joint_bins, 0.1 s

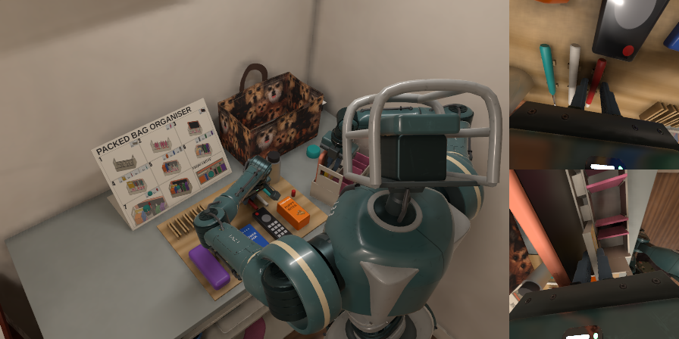R joints 79 63 -90 112 80 -80 -58, 428 -273 135, 7 2 -100, -95 -32 -8, 13. L joints 66 5 -88 65 53 -75 70, 546 -7 24, 27 3 -96, -9 100 0, 24. Torso joints 433. Base. Camera -213 490 1102, 58 -40 -72, -56 -83 1

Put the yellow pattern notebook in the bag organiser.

128 128 128 128 128 128 128 60 128 128 128 128 128 128 128 4 128 128 128 128
